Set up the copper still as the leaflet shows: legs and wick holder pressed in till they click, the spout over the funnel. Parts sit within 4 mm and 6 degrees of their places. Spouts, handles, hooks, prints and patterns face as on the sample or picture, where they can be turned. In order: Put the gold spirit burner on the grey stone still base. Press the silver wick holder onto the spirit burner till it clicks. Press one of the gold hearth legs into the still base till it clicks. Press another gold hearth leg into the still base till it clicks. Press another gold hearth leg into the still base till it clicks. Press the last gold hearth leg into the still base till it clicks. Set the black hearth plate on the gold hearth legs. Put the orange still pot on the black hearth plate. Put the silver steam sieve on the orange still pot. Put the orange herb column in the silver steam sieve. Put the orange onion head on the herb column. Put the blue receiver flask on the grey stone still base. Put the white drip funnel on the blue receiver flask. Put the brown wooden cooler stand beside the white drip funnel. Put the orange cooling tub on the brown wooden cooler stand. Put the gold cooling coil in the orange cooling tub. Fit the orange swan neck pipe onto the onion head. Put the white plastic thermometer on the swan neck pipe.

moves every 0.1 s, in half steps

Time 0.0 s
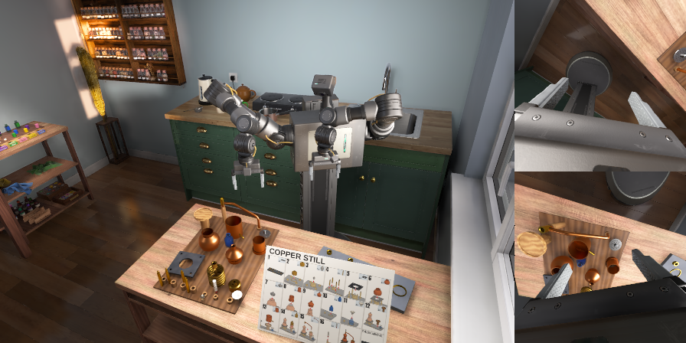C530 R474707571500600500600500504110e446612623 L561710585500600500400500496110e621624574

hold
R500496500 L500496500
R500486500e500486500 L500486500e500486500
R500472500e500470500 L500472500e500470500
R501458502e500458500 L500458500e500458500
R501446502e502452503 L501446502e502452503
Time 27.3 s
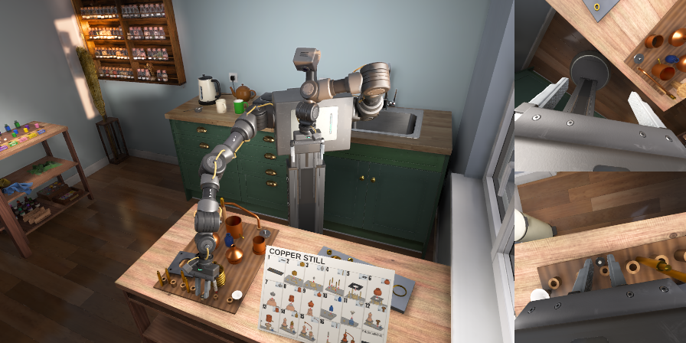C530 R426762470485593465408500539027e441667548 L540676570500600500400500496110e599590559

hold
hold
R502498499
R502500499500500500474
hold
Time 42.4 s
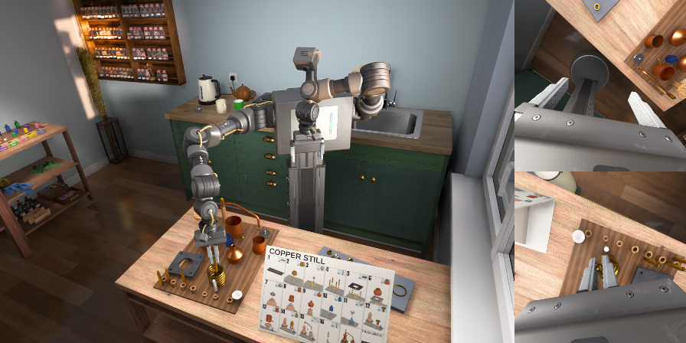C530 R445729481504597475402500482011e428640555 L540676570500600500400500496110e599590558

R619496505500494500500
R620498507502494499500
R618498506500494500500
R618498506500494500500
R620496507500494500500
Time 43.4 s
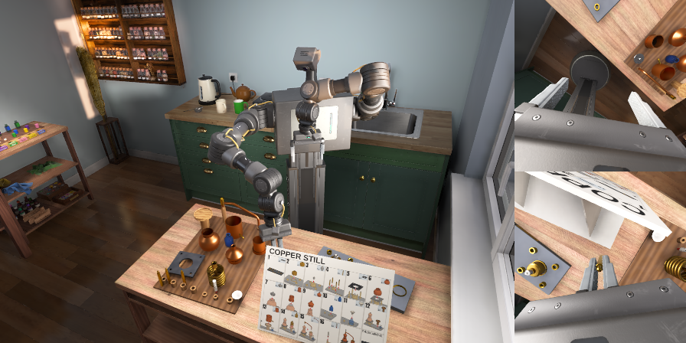C530 R504728483507597476404500472011e457640539 L540676570500600500400500496110e599590558

R619508508500494500500
R619512508499494498500
R618518506499494498500
R614520504500494500500
R615524506500494500500
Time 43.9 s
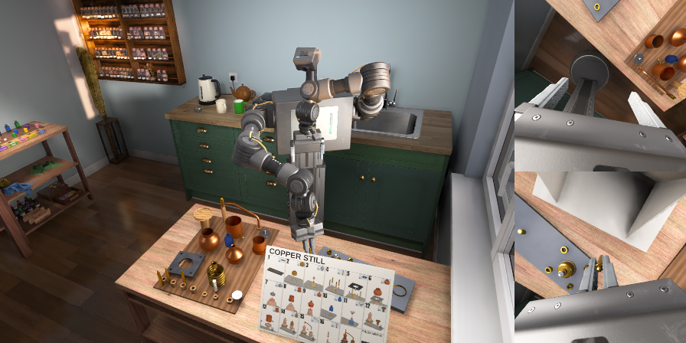C530 R534732484509597476406500467011e481643533 L540675570500600500400500496110e599590558

R613526507500494500500
R610528507499494498500
R598530506
R574538505498496501500
R548546504
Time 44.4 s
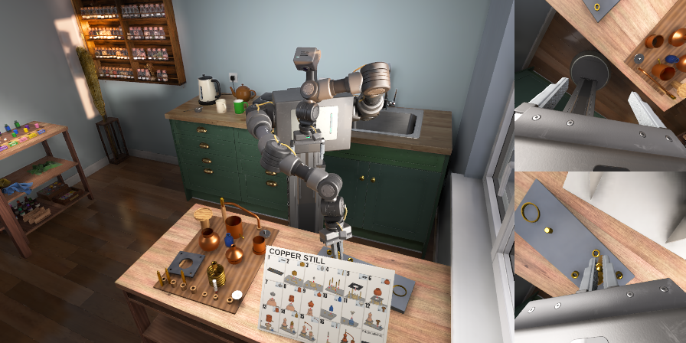C530 R560740486509597476407500463011e506651535 L540675570500600500400500496110e599590558

R524540502
R507526500
R502512499
R500504500
hold
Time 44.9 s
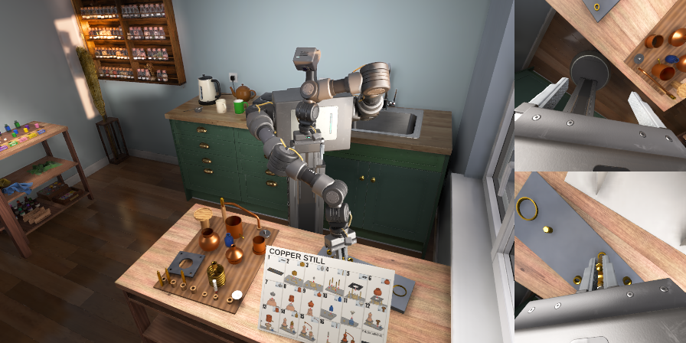C530 R563746486509597476407500462011e511656537 L540675570500600500400500496110e599590558

hold
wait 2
R498508501
R498518501502500499500
R501524502
R500524500
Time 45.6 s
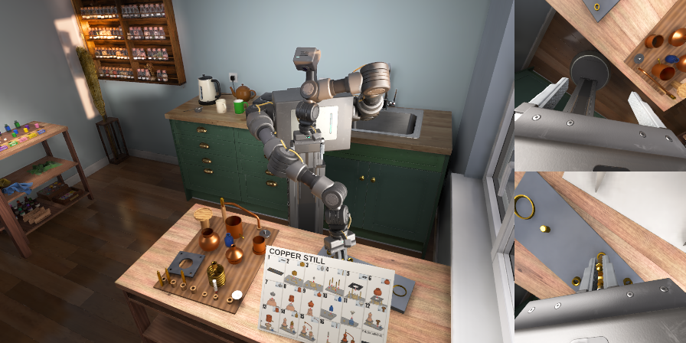C530 R563749486510597477407500462011e512658537 L540675570500600500400500496110e599590558

R501524502
R500524500
R502524499
R502532499
R500542497
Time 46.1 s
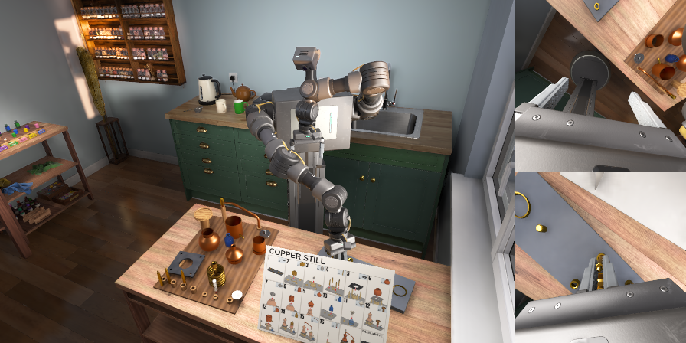C530 R563752486510597476407500463011e514660538 L539675571500600499400500496110e599590558

R500548497
R500550497
hold
hold
R500534497
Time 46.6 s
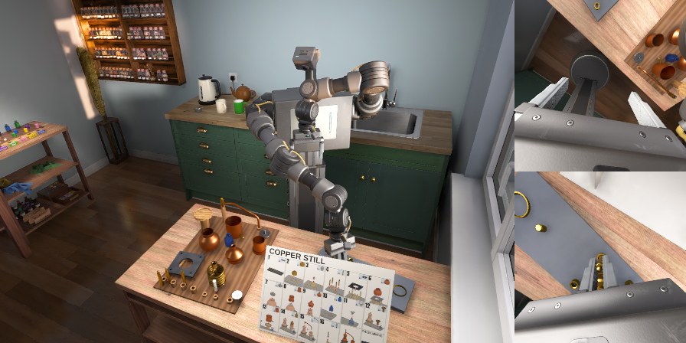C530 R563752486510597476407500463011e514661538 L539675572500600499400500496110e599590558

R500520497
R502508499
R500498500
R500494500
hold
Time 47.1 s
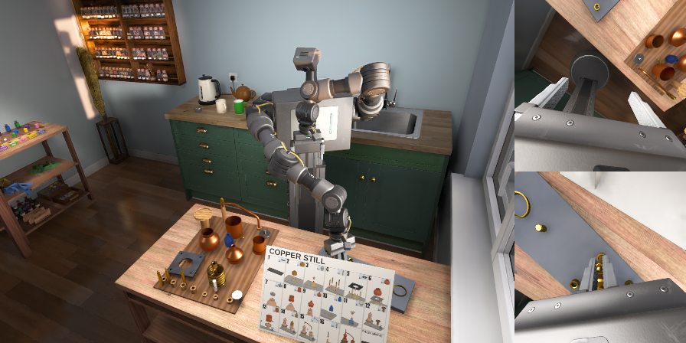C530 R563752486510597476407500462011e512660537 L540676570500600500400500496110e599590558

hold
hold
hold
R502494499501500502510
hold
hold
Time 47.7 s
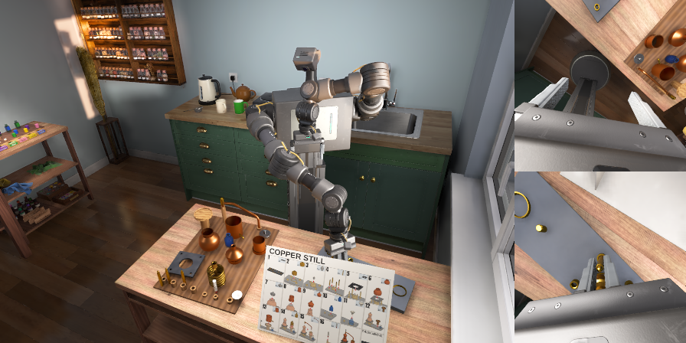C530 R563751486509597476407500462021e513659538 L540675570500600500400500496110e599590558

R500500503
hold
hold
hold
hold
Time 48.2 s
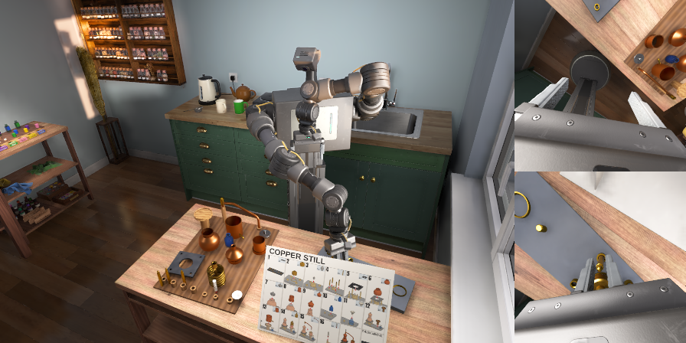C530 R563751486509597477407500462021e513659538 L540675570500600500400500496110e599590558

R500488500
R500472500
R494452499
R486442501502500499503
R463438501
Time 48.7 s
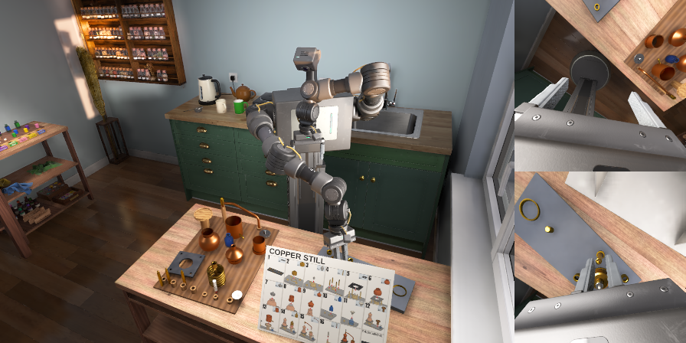C530 R561741486510597477407500462023e510653536 L540675570500600500400500496110e599590558

R436444501
R412458499501500502500e408456484 Le500498500
R397472500
R391478502503500500500
R388480502503500500500
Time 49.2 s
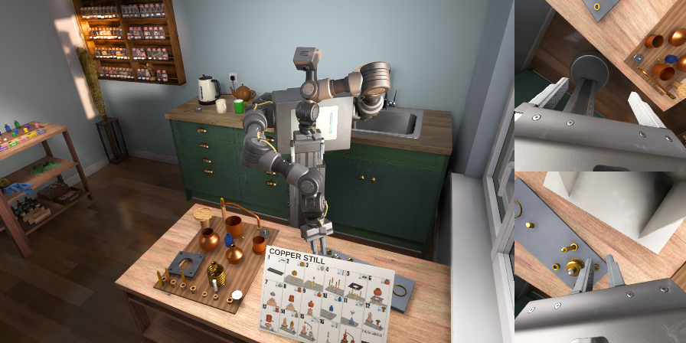C530 R537732486509597478407500462024e486644533 L540675570500600500400500496110e599590558

R388480502504500502500
R388482502
R388484502503500500500
R386486501503500500500
R388488502
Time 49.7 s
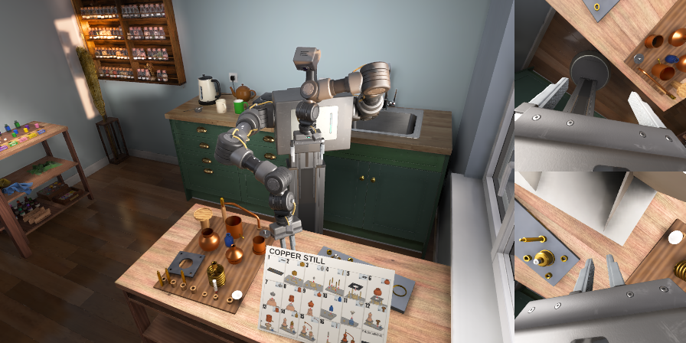C530 R509728487508598480407500462024e462640537 L540675570500600500400500496110e599590558

R388492502504500502500e425484527
R388498502
R387500500
R387502503503500500500
R386504501
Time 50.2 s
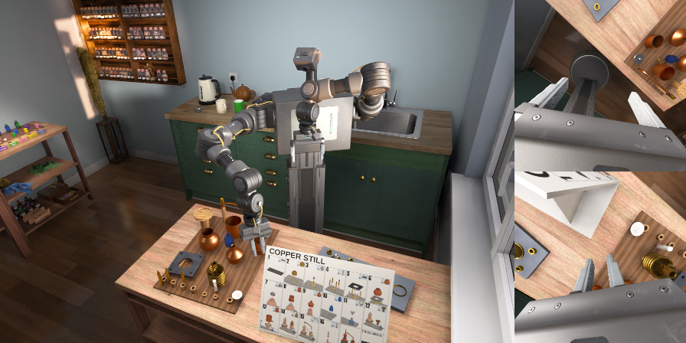C530 R480728487508598482407501462024e443638545 L540675570500600500400500496110e599590559

R388504502504500502500
R387504500
R390502500
R388504502501502502500
R388504502e467498525
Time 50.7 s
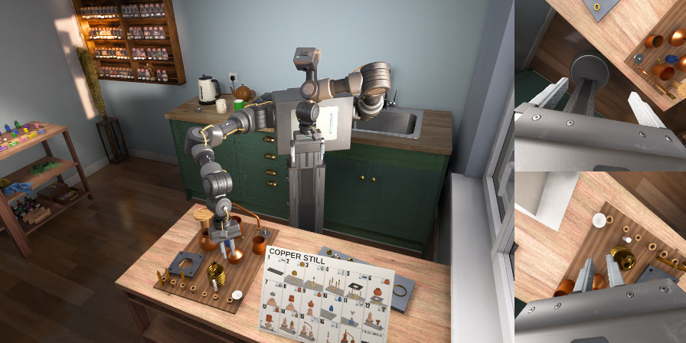C530 R452729488507598484407500463024e430639553 L540675570500600500400500496110e599590559

R388504502501500502500e476494521
R386504501501500502500e481500514
R388504502504500502500
R390502500
R390508500
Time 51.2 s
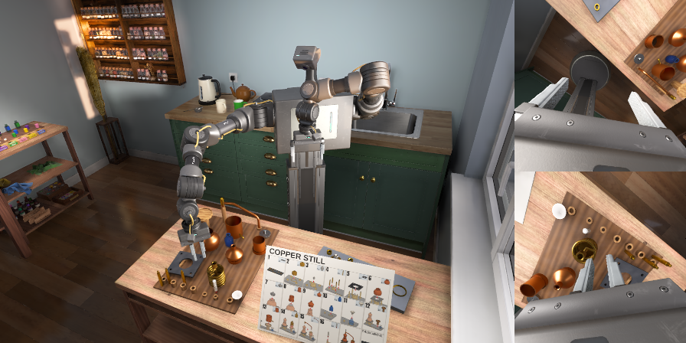C530 R423730489506599486407501463024e426639556 L540676570500600500400500496110e599589558

R397510500501500502500e507530490
R413518501
R438530501
R460538500
R480538500
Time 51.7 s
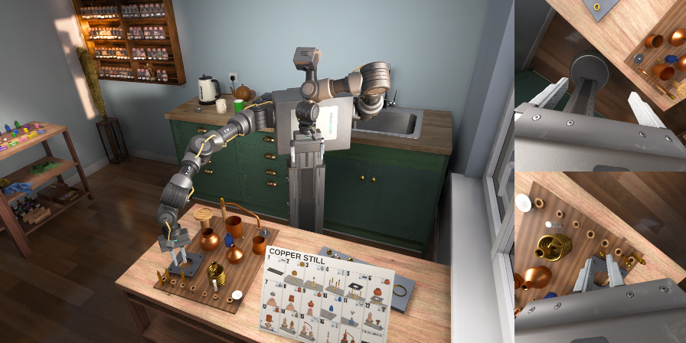C530 R406737489506599487407501462024e430648553 L540675570500600500400500496110e599590558

R492528499
R499514498
hold
hold
hold
hold
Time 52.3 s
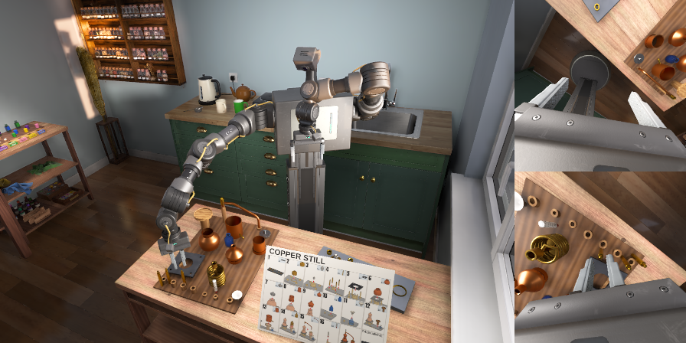C530 R405739489506599487407500462024e431652552 L540675570500600500400500496110e599590558

R501514502
R501530502
R500544500501500502500
R499550498
R502550499
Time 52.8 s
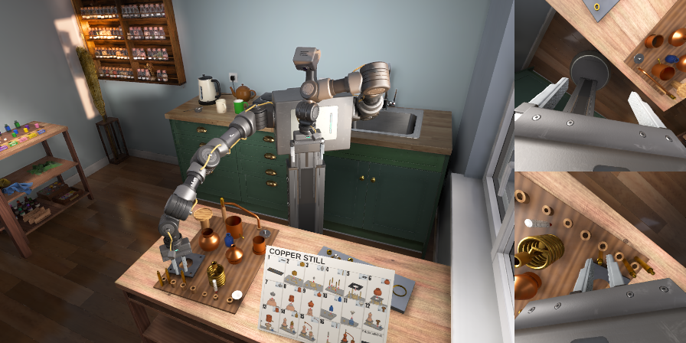C530 R405749489505599487407500463024e434658551 L540675570500600500400500496110e599590558

R501542502
R500530500
R498520501
R500512500
hold
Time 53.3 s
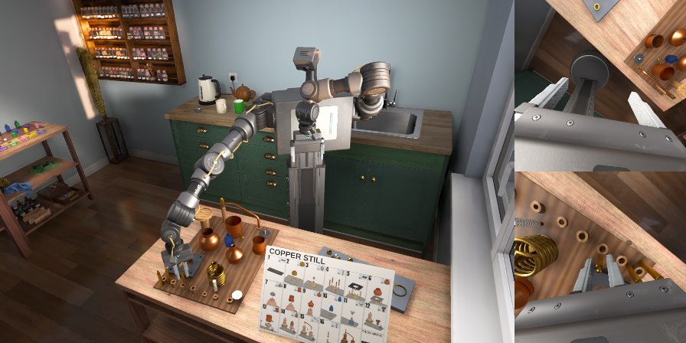C530 R405755489505599487407500462024e438665550 L540675570500600500400500496110e599590558

hold
R501498502500500500477
hold
hold
hold
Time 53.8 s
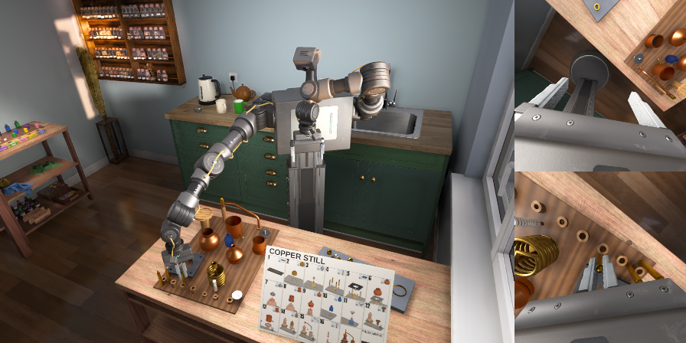C530 R406755489505599487407500462011e438665550 L540675570500600500400500496110e599590558

hold
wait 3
R500486500
R502472499
R507452500
R517438502
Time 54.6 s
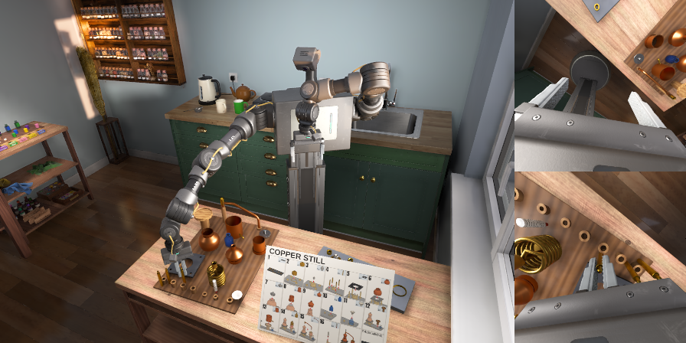C530 R406750489505599487407500462011e435660551 L540676570500600500400500496110e599590558

R536422505
R555414506
R568408507
R570414507
R576428508
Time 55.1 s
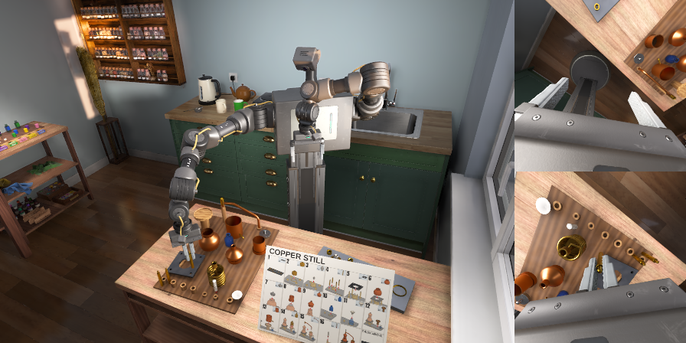C530 R419729490505599487407499462011e425641557 L540675570500600500400500496110e599590558

R582450508
R594472509
R607488509
R613500510
R613504510
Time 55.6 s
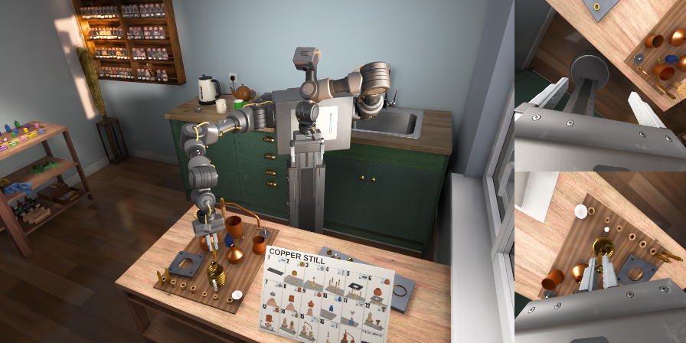C530 R443722492505599487407499462011e425636557 L540675570500600500400500496110e599590558

R614508512
R613510510
R614512512
R613510510
R613510510
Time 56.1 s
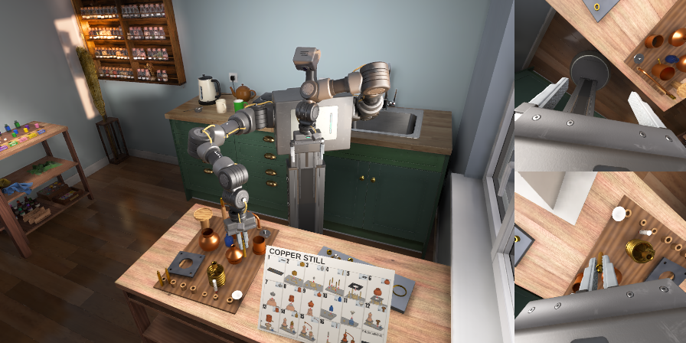C530 R472725494505599487407500463011e434638550 L540675570500600500400500496110e599590558

R613510510
R613510510e565506463
R611510511e569502465
R611512511
R611516511
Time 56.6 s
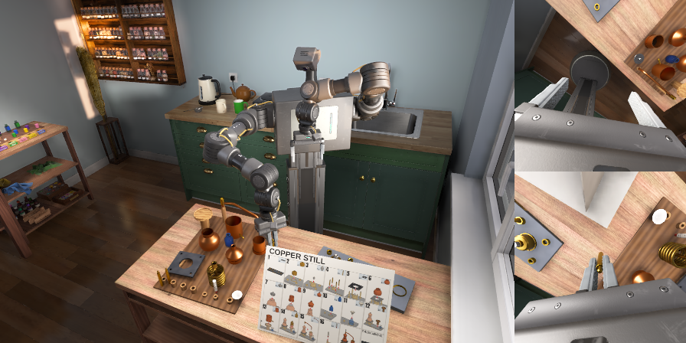C530 R500728496505599487407500462011e452640541 L540676570500600500400500496110e599590558

R610520510
R607526509
R610530510
R608530511
R604530512
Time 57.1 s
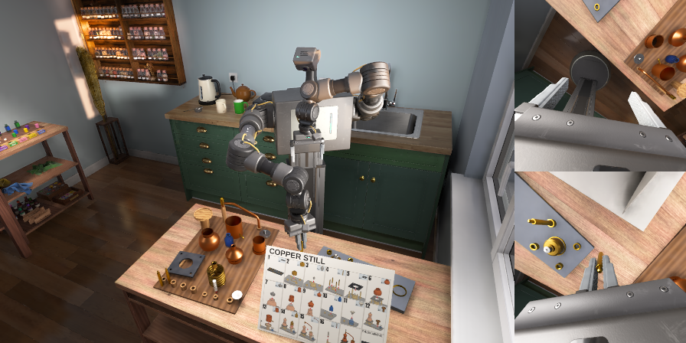C530 R528735498505599488407500462011e474646534 L540675570500600500400500496110e599590559

R592530508
R568538507
R542544503
R520538503
R506526501
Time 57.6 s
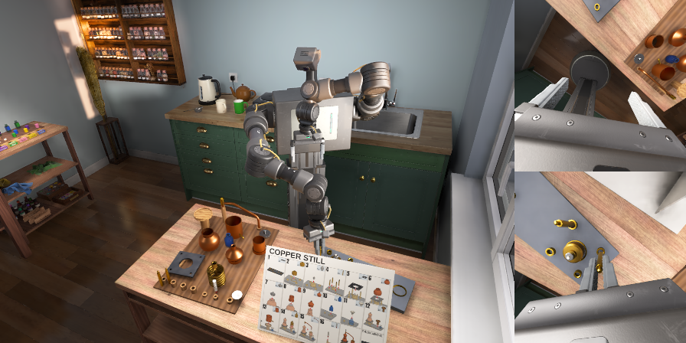C530 R543744500505599487407500462011e489654534 L540675570500600500400500496110e599590559

R498512501
R500504500
hold
hold
hold
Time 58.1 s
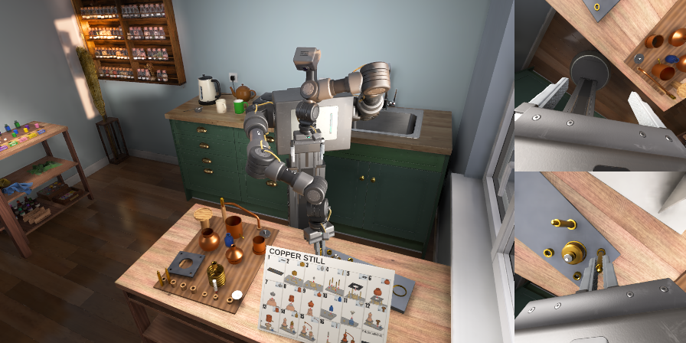C530 R543746500505599487407500462011e490655534 L540675570500600500400500496110e599590558

hold
R500508500
R501518502
R501524502
R501524502
R500522500
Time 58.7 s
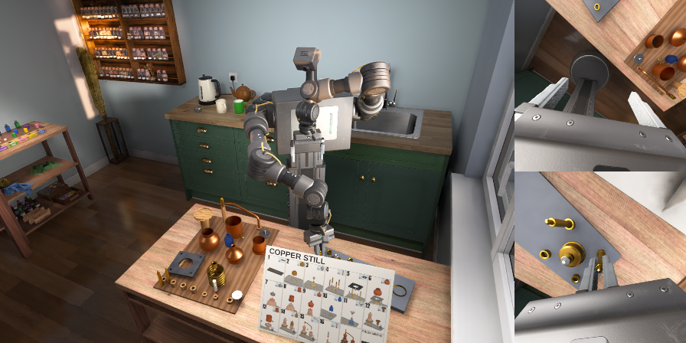C530 R543750500505599488407500462011e490657534 L540675570500600500400500496110e599590558

R500526500500500500500
R502524499
R502530499
R502540499
R500546497
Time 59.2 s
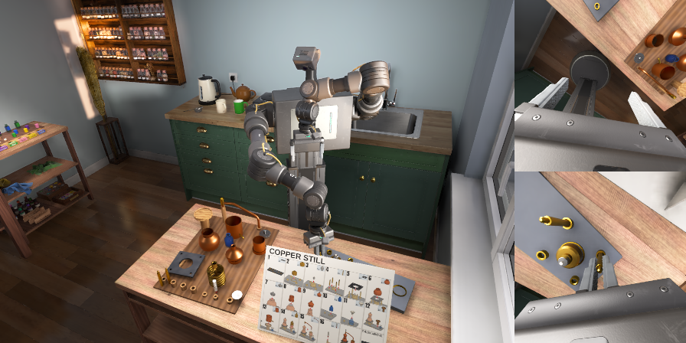C530 R543752500505599487407500463011e491659534 L539675571500600499400500496110e599590558

R500546497
hold
hold
hold
R500532497
